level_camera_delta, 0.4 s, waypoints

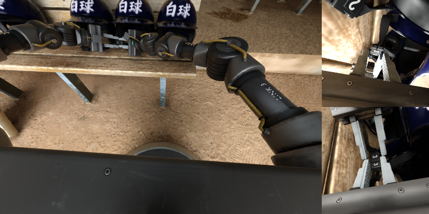R -207 349 609, -82 25 51, 9 -82 56, 22. L -237 345 610, 81 40 43, 10 -82 57, 29. Head 4 59. Camera 394, 0 86 52, 100 0 0

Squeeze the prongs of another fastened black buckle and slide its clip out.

R500500499499500500478 L501502503500499500500
